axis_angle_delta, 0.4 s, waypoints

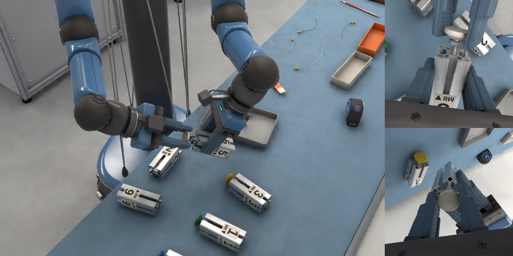R 610 39 159, -1 86 -51, -87 24 43, 29. L 610 91 135, 0 -50 -87, -100 0 0, 40. Camera 1245 -43 870, -68 11 -73, 16 99 0

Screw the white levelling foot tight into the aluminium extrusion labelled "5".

right position: -0.1 0.0 0.1; rotation: -0.01 0.87 -0.50 54.7; gripper: 2.7
left position: 0.1 0.0 0.1; rotation: -0.20 -0.43 0.88 0.2; gripper: 0.0
